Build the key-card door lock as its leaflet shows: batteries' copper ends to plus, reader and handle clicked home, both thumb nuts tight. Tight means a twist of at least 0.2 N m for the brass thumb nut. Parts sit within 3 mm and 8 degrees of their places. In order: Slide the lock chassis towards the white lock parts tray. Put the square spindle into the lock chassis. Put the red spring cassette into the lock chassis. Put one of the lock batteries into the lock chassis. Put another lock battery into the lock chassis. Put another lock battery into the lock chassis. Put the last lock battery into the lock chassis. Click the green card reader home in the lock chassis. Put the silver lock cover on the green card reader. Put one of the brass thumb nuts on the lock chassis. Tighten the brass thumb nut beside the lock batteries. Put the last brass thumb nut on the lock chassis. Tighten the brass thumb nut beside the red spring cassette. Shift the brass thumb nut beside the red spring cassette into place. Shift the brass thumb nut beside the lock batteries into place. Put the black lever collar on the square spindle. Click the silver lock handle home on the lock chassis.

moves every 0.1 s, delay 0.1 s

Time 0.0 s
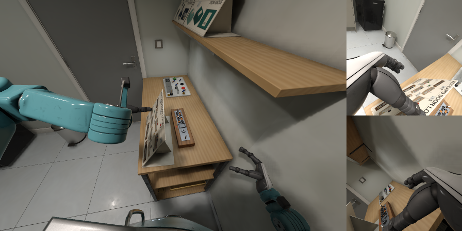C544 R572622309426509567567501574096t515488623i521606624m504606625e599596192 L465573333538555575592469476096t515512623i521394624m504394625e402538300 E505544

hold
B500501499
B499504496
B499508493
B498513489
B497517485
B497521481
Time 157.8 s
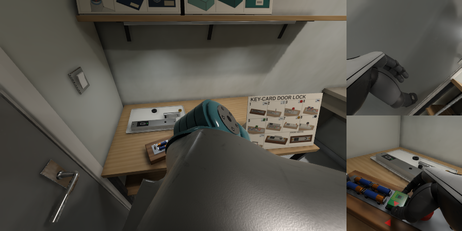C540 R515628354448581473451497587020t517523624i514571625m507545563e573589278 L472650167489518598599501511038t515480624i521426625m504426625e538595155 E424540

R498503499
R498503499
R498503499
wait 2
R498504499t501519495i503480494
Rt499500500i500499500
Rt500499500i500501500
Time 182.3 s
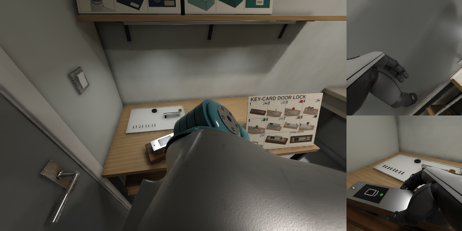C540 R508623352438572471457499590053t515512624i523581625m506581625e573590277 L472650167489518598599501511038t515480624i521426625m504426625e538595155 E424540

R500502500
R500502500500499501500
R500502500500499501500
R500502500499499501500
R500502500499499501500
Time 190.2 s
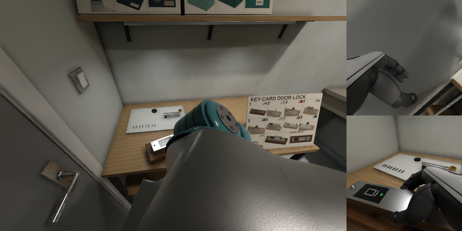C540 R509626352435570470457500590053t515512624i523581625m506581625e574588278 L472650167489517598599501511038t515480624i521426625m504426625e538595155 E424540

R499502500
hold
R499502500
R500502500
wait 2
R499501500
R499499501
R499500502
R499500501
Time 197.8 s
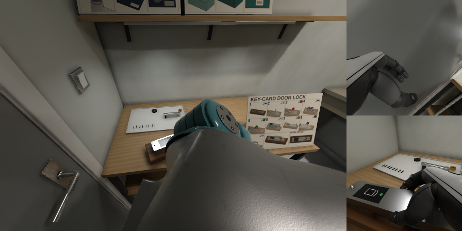C540 R509626352435570470457500590053t516512624i524580626m506580625e574588278 L472651167489517598599500511038t515480624i521426625m504426625e538595155 E424540

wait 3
R500501500
R500502500
hold
R502500500
R503500500
hold
R502499499
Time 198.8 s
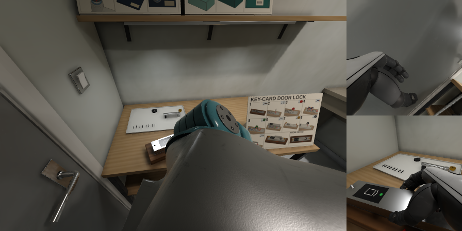C540 R509626352435570470457500590053t516512624i524580626m506580625e575588278 L472650167489517598599500511038t515480624i521426625m504426625e538595155 E424540

R501499500
hold
R500500500
R500501500i498483497m500484496
hold
R501502500
R501501499
R501499498
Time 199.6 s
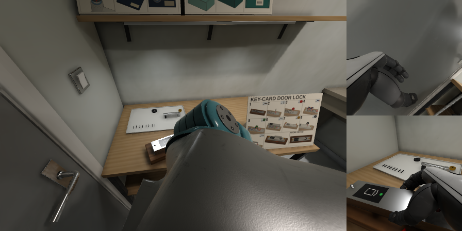C540 R509626352435570470457500590053t516512624i524580626m507580625e575588278 L472650167489517598599500511038t515480624i521426625m504426625e538595155 E424540

R500500499
hold
R500501501
hold
R500502500
hold
R500500498
R500500499
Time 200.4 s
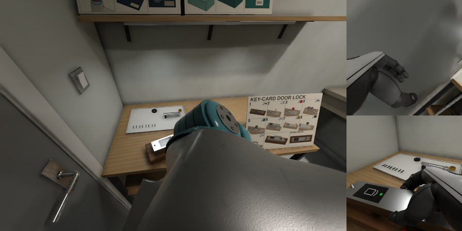C540 R509626352435570470457500590053t516512624i524580626m507580625e575588277 L472651167489517598599500511038t515480624i521426625m504426625e538595155 E424540

hold
R500501500
hold
R500502499
R499501498
R498500497
hold
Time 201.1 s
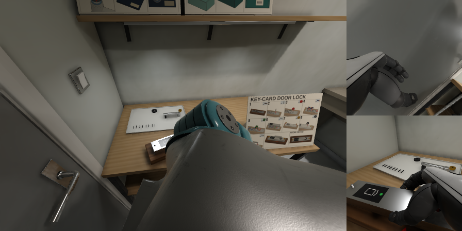C540 R509626351436570470457500590053t516512624i524581626m507581625e575588277 L472650167489518598599500511038t515480624i521426625m504426625e538595155 E424540

R498499497
hold
R499499499
R499500500
R499501500
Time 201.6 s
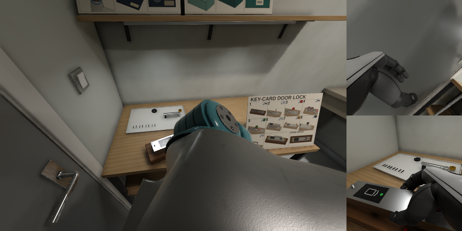C540 R509626351436570470457500590053t515512624i523581625m506581625e575588277 L472650167489518598599501511038t515480624i521426625m504426625e538595155 E424540

hold
R499502499
R498501498
R497500498
R498500500
R499500500
R499501500
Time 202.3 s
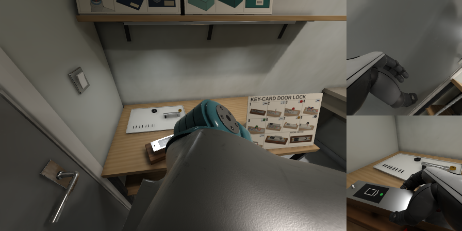C540 R509626351436570470457500590053t515512624i523581625m506581625e575588277 L472650167489517598599501511038t515480624i521426625m504426625e538595155 E424540

hold
R500502500
R499501500
R497500500
R498500500
R499500500
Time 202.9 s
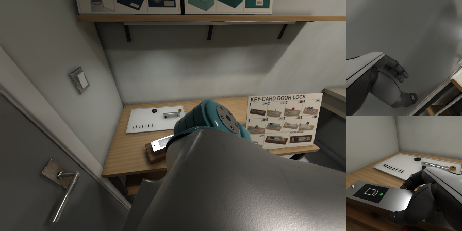C540 R509626352436570470457500590053t516512624i523581625m506581625e575588277 L472650167489518598599501511038t515480624i521426625m504426625e538595155 E424540

R500501500
hold
R499502500t502535491m500484496
R498501500
R497500501
R496499501
R495498501
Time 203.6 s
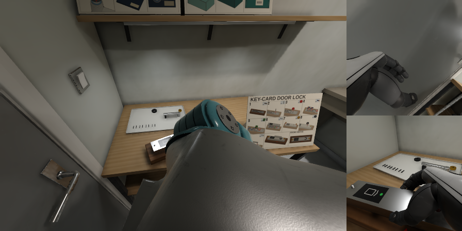C540 R508626352436570470457500590053t515512624i523580625m507580625e574588278 L472650167489517598599501511038t515480624i521426625m504426625e538595155 E424540

R498498501
R500499500
R500500500
R500501500
hold
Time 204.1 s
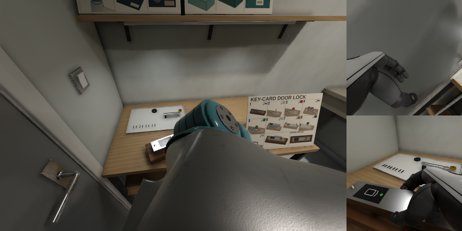C540 R509626352436570470458500591053t515512624i523580625m507580625e575588278 L472650167489518598599501511038t515480624i521426625m504426625e538595155 E424540

R499502500
R497501501
R497500502
R499499501
R500500500
hold
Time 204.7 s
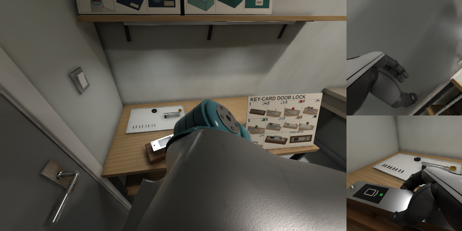C540 R508626352436570470457500590053t515512624i523580625m507580625e575588278 L472650167489517598599501511038t515480624i521426625m504426625e538595155 E424540

R500501500
R500502500
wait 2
R500503500t502524496i499489499m499490498
Rt500506500i500497500m500498500
Rt500499500i500501500m500501500
R500501500t499499500i500501500m500501500
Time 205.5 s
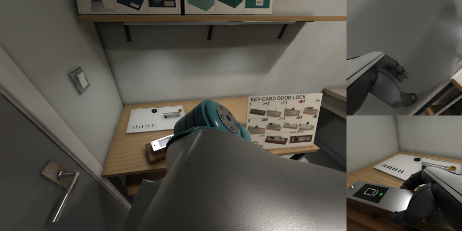C540 R509626352435570470457500590055t516511624i524581625m507581625e574588278 L472651167489517598599500511038t515480624i521426625m504426625e538595155 E424540

R503494501t499499500i500502500m500502500
R507485503t499498500i500502500m500502500
R512475505t500493500i500507500m500507500
R516466507t500491500i500509500m500509500
R518457508t500494500i500506500m499507500
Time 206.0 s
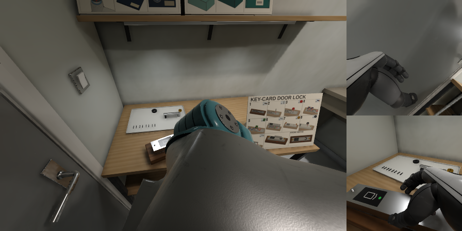C540 R512619354436570470457500590065t515506624i524586626m507586625e578583279 L472650167489517598599501511038t515480624i521426625m504426625e538595155 E424540

R518453508t500498500e511484507
R515459507t500501500e504495506
R511470505e500501506
R506484503t500501500e499502504
R502494501
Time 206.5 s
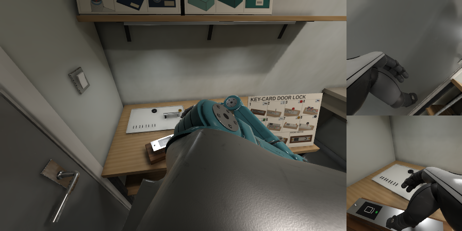C540 R520599357436570470457500590073t515502624i524590626m506591625e581580282 L472650167489517598599501511038t515480624i521426625m504426625e538595155 E424540

hold
hold
R500500501
R501497501 L500497500
R501491500e501493500 L500491500e501494504
R500484499e502486499 L500484500e500488506
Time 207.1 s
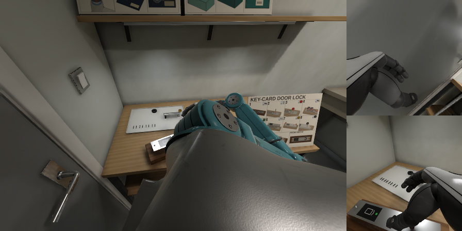C540 R520598357436570470457500590073t515502624i524590626m506591625e581579283 L471650167489518598599500511038t515480624i521426625m504426625e538594155 E424540

R500479500500500501500e503480500 L500478500e500483505
R500475500e505478501 L500474500e503480504
R500471500e506477502 L499471500e505479504
R500473500e505479502 L500474500e504480503
R500479500e503481501 L500479500e501482502
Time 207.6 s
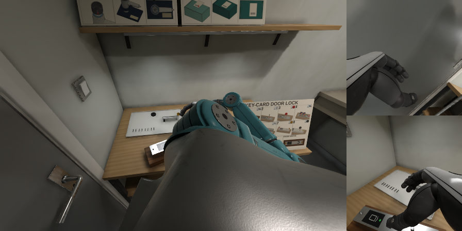C540 R517597358435570470457500591073t515502624i524590626m506591625e580579284 L468649168489518598599501511038t515480624i521426625m504426625e536595158 E424540

R500481500e503481501 L500480500e501482501
R500479500e503480501 L500479500e501482501
R500478500e503480501 L500479500e502481501
R500480500e502481501 L500480500e500482501
R500480500e502480501 L500479500e501481501
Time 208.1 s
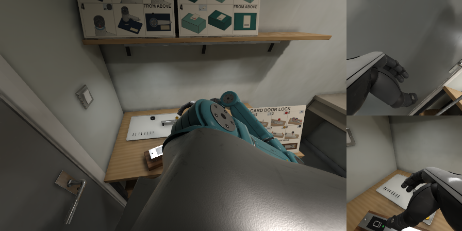C540 R514597359435570470457500590073t515502624i524590626m506591625e579580286 L465649169489518598599500511038t515480624i521426625m504426625e534597160 E424540

R500478500e503479501 L500478500e501480501
R500478500e502479501 L500479500e501480501
R500479500e502479501 L500479500e501480501
R499480500e502480501 L500479500e500481502
R499483500500500499500e501481500 L500482500e499482501
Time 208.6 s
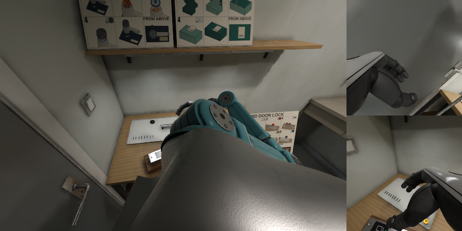C540 R512597359435570470457500590073t515502624i524590626m506591625e578581287 L463649169489517598599500511038t515480624i521426625m504426625e533598161 E424540

R500488500e500485499 L500488500e497486501
hold
hold
hold
hold
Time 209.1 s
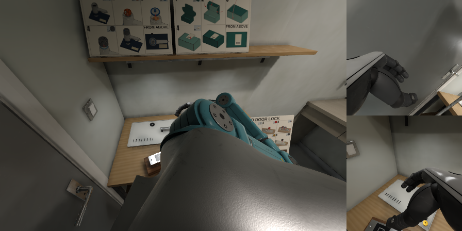C540 R511599359435570470457500590073t515502624i524590626m506591625e577583287 L462651169489518598599500511038t515480624i521426625m504426625e531600161 E424540

hold
B500496499
B500483498
B501467495
B501456494
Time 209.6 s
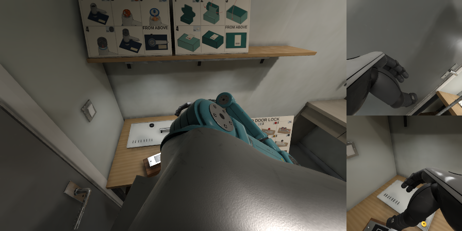C540 R511598360436570470457499591073t515502624i524590626m506591625e577583288 L463651170489517598599500511038t515480624i521426625m504426625e531600163 E424540

B501454493
B500461494
B500475496
hold
hold
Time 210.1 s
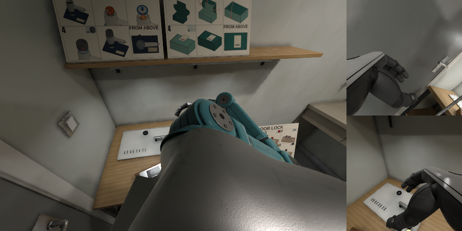C540 R511599359435570469457500590073t515502624i524590626m506591625e577583286 L462650169489518598599501511038t515480624i521426625m504426625e531600160 E424540

hold
hold
hold
hold
hold
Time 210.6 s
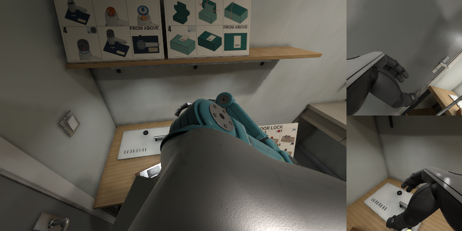C540 R511599359435570470457500590073t515502624i524590626m506591625e577583287 L462651169489518598599500511038t515480624i521426625m504426625e531600161 E424540

hold
hold
R500500501
R500501501t500502500i500499500m500498500
R498508505501500498500t500507500i500493500m500493500e493510505
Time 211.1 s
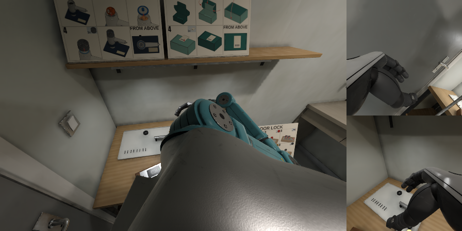C540 R511599360435570470457500590073t515503624i524590626m506591625e577583287 L462651169489517598599500511038t515480624i521426625m504426625e531600161 E424540

R495517512503500494500t500512500i500489500m500488500e488516511
R491527522504500491500t500512500i500489500m500488500
R489537529505501488500t500511500i500489500m500488500
R488542533507501486500t500501500i500499500m500499500
R487544533507501485500t500510499i499494499m500495499
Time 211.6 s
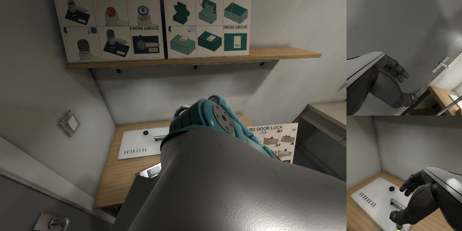C540 R507617373450584477458500591046t515516624i524577626m506577625e571589297 L462651169489517598599500511038t515480624i521426625m504426625e531600161 E424540

R486544534507501485500t500501500i500497500m500498500
R486545534507501485500t500504500m500496500
R486545534508501485500t500506499i500496499m500497499
R487546534508501485500t499500500i500499500m500499500
R487545534507501485500t499500500
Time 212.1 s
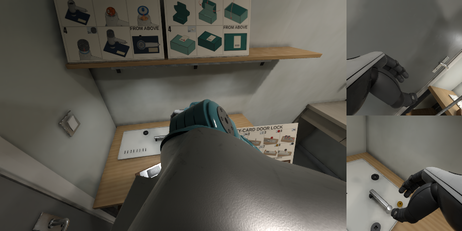C540 R500641391474596488459500591035t515522624i524572625m506572625e562594312 L462651169489517598599500511038t515480624i521426625m504426625e531600161 E424540

R486545534507501485500t500498501i500502501
R486545533507501485500i500501500
R487543532507500486500
R489535527506500488500
R492526520505501491500
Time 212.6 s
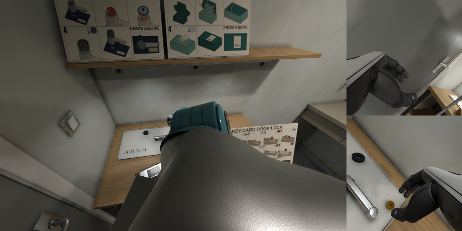C540 R495661406495600497459501591037t515521625i524573625m506573625e545598325 L462651169489517598599500511038t515480624i521426625m504426625e531600161 E424540

R495515511503501495500
hold
R500501500
hold
hold
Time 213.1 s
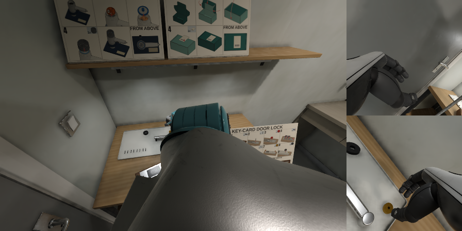C540 R494665409500600500460500592037t515521625i524573625m506573625e540599327 L462651169489517598599500511038t515480624i521426625m504426625e531600161 E424540

R501512500
R501523500500499499500
R501525500
R500521500501500500500
R500520500
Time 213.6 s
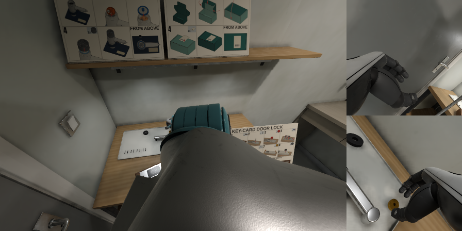C540 R495674409500600500459500591037t515521625i524573625m506573625e536601328 L462651169489517598599500511038t515480624i521426625m504426625e531600161 E424540

R500518500
R500511500
hold
hold
Rt500504499i500498500m500498500
Rt500506500i500496500m500495500
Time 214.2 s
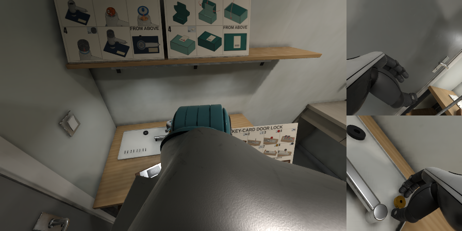C540 R494679409500600500459500591037t515521625i524573625m506573625e534601328 L462651169489517598599500511038t515480624i521426625m504426625e531600161 E424540

Ri500496500
Ri500496500m500495500
Rt500506500i500496500m500495500
Rt500506499i500496500
Rt500507499i500495500m500495500
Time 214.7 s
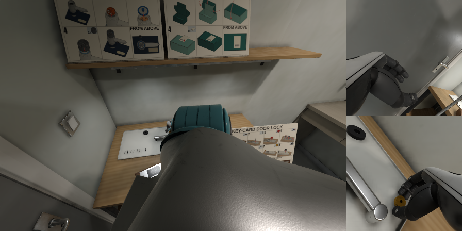C540 R494679409500600500459500591024t515526625i524567625m506565625e534601329 L462651169489517598599500511038t515480624i521426625m504426625e531600162 E424540

Rt500506499i500495500m500495500
Rt501500500i500495500
Rt501503499i500499499m500499499
Rt501509497i499497498m500498498
Rt502516495i499495498m500495497
R500500499t502516495
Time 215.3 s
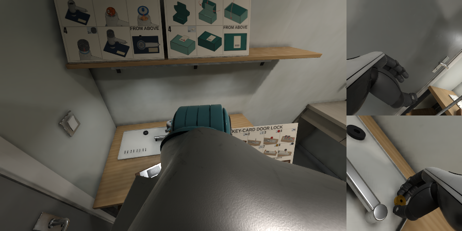C540 R494679409500600500459500591019t515529624i524564625m506562625e534601328 L462651169489517598599500511038t515480624i521426625m504426625e531600161 E424540

R500491500t501514496i499493498
R500480499500499500500m500494498
R498469494500494500500
R495462487500487500500
R491458478500478500500
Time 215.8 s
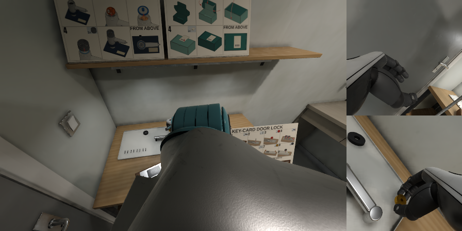C540 R494670407500600501454500589017t515531623i524564625m506562625e542599327 L462651169489517598599500511038t515480624i521426625m504426625e531600161 E424540

R488460468499471500500
R485470459499468500500
R482480453499467500500e525482499
R481488449499467500500
R480492448499467500500
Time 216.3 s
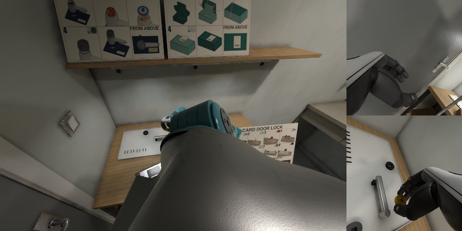C540 R487654388501600501416500554017t515531623i524564625m506562625e557589326 L462651169489517598599501511038t515480624i521426625m504426625e531600161 E424540

R480495447499467501500
R480497445499467501500
R479499444499467500500
R479500444499467500500
R479500444499467500500
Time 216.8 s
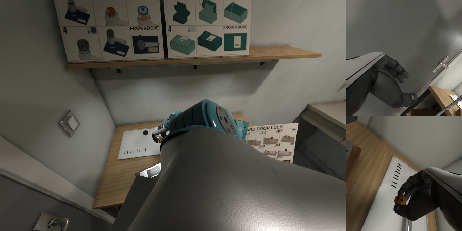C540 R476652357500600501400500493017t515531623i524564625m506562625e560584329 L463651169489517598599500511038t515480624i521426625m504426625e531600161 E424540

R479501444499467500500
R479502444499467500500
R479503445499468501500
R479505446499468501500
R480507449500469500500
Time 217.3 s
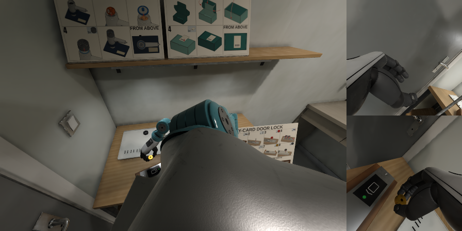C540 R466653331500600500417500444017t515531623i524564625m506562625e550585337 L463651169489517598599500511038t515480624i521426625m504426625e531600161 E424540

R484509459500474500500
R489509471499481500500
R494506484499490500500
hold
hold
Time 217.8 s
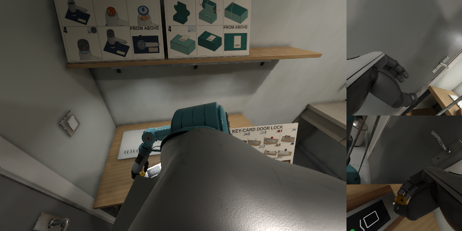C540 R460656315500600500441500419017t515531623i524564625m506562625e540589339 L463651169489517598599500511038t515480624i521426625m504426625e531600161 E424540

hold
R500501500500500501500
R499502501499500502500
R499503501499500502500
R500504501
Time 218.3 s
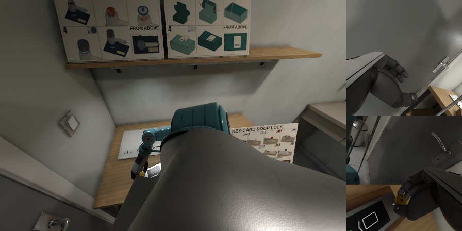C540 R460657315498600499441498419017t515531623i524564625m506562625e540590338 L462651169489517598599500511038t515480624i521426625m504426625e531600161 E424540

R500505500
R500505500
R500505500
R500506500
R500505500
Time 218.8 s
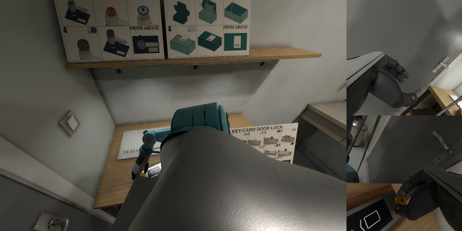C540 R460660315498600499441498419017t515531623i524564625m506562625e540591338 L462651169489517598599500511038t515480624i521426625m504426625e531600161 E424540

hold
hold
R499501500500509499500e506504492
R499501500500521498500
R500501499500537498500e526511470
